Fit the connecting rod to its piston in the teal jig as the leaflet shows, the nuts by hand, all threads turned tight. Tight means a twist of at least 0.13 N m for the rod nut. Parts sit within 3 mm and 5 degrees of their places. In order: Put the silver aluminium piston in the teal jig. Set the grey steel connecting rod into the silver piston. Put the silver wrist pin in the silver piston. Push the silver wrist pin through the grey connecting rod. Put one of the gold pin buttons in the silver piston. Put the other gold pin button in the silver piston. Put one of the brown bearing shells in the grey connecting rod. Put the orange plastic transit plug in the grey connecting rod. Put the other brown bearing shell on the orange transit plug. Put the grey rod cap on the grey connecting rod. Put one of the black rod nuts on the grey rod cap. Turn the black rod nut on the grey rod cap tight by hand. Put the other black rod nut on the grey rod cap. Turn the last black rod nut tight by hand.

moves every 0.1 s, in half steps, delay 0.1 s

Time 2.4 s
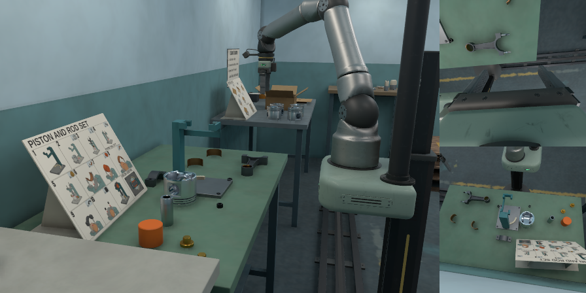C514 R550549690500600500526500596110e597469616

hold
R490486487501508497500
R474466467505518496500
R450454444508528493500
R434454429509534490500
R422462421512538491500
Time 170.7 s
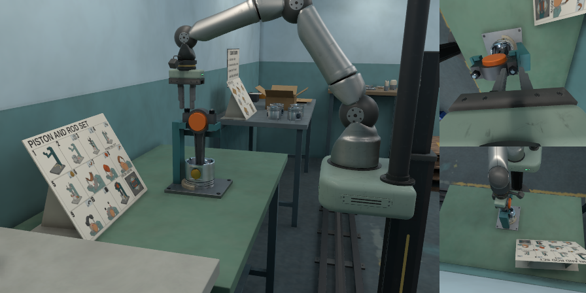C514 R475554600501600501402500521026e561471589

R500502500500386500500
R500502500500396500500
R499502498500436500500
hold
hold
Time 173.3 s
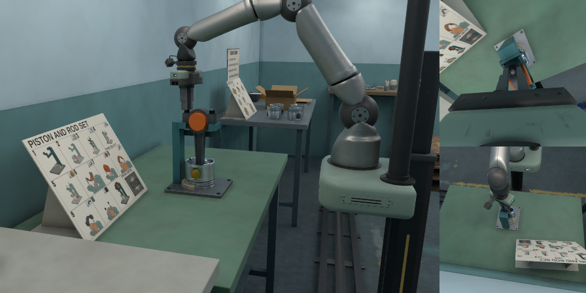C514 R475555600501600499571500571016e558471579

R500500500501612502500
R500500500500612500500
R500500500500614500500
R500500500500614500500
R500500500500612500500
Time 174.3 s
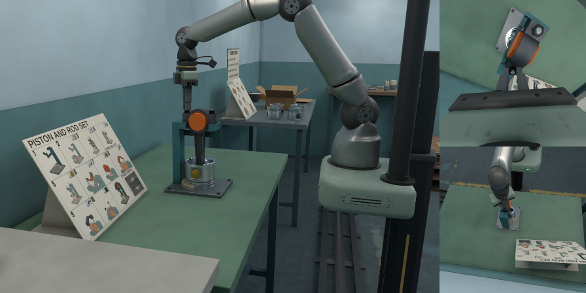C514 R475555600499600500526500403016e556471567

hold
R500498500
hold
R500500500500492500500
R500500500500452500500
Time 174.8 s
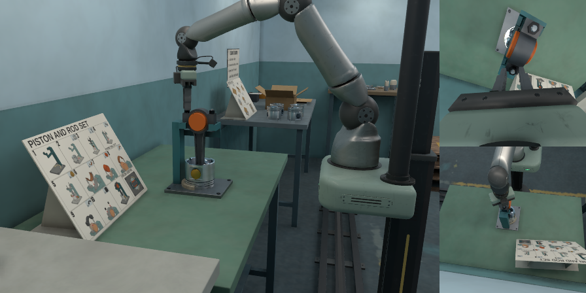C514 R475554600499600500523500403026e556471567

R500498500500410500500
R500496500500392500500
R500498500500386500500
R500500500500386500500
R500500500500388500500
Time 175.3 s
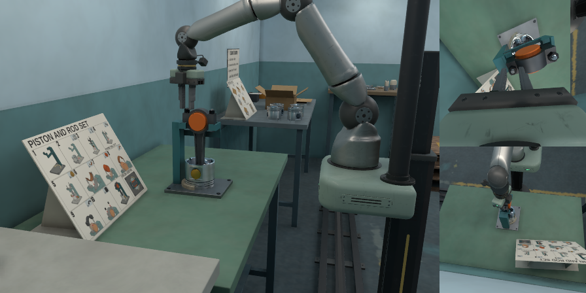C514 R475554600499600500590500457026e557471571

R500500500500388500500
R500500500500386500500
R500500500499386498500
R502500499499388498500
R500500500500388500500
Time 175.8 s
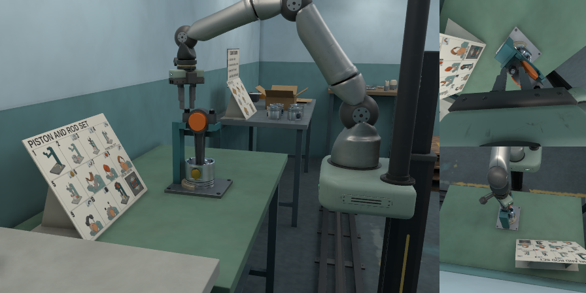C514 R475554600501600499580500560026e558470577

R500500500500386500500
R500500500500386500500
R500500500500388500500
R500500500500388500500
R500500500500388500500
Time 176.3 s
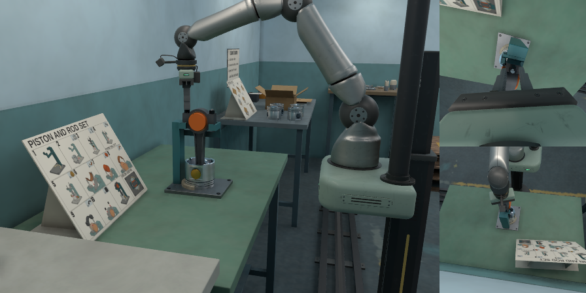C514 R475554600501600500483500599026e559471582

R501500502500388500500
R501500502500386500500
R500500500500386500500
R500500500500388500500
R500500500500388500500e505506528
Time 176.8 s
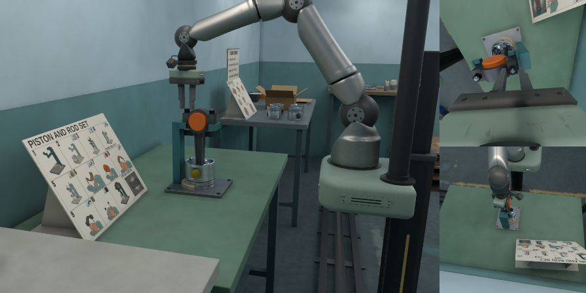C514 R475554600500600501405500530026e561471588

R498502501500388500500
R498502501500388500500
R499502498500396500500
R500502500500434500500
hold
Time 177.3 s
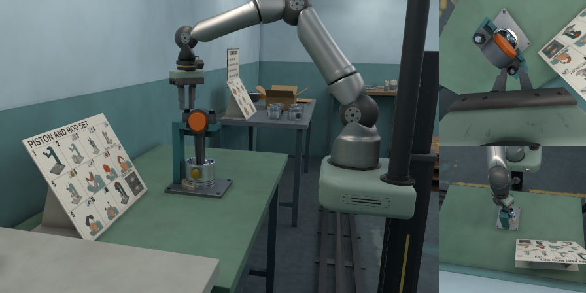C514 R474554600500600501424500436026e562473595

hold
hold
R502500499500500500474
R501500497500508500500
R501500497500550500500
R500500500500594500500
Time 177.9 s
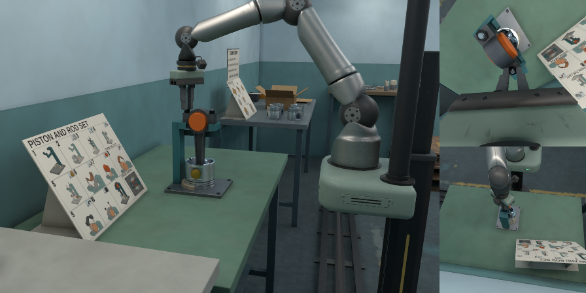C514 R475554600500600501426500433016e562473596

R500500500500610500500
R500500500500612500500
R499500498500614500500
R499500498500614500500
R500500500500614500500
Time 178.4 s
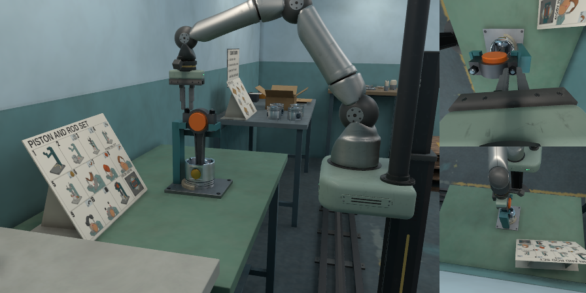C514 R475554600501600501404500529016e561471589

R502500499500614500500
R499500498500614500500
R499500498500614500500
R499500498500614500500
R500500500500614500500
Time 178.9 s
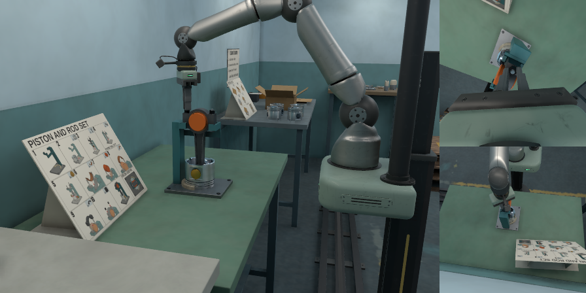C514 R475554600501600500482500598016e559471583

R500500500500612500500
R499500498500614500500
R499500498500614500500
R499500498501614502500
R500500500501614502500
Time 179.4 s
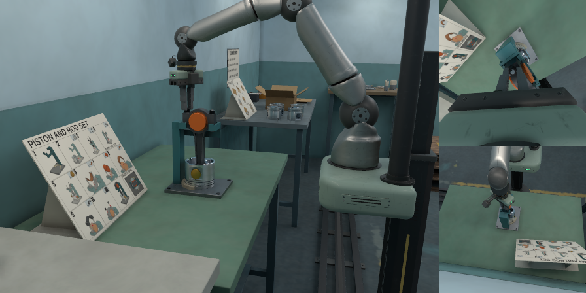C514 R475555600501600499579500561016e558471578

R500500500498614501500
R500500500498614501500
R500500500500612500500
R500500500500614500500
R500500500500606500500
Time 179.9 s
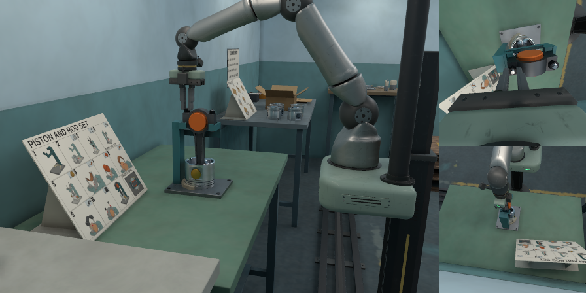C514 R475555600499600499590500457016e557471572

R500500500500566500500
hold
R500500500500506500500
hold
hold
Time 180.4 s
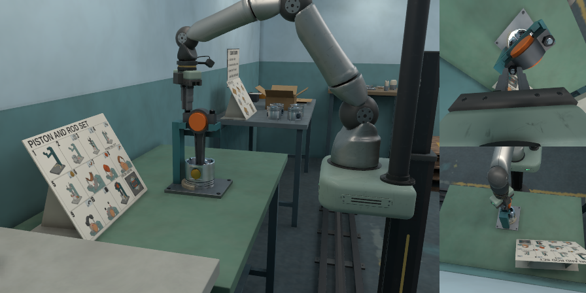C514 R475555600499600499558500419018e556471569

R502500499500500500510
hold
R500498500
hold
R500496500
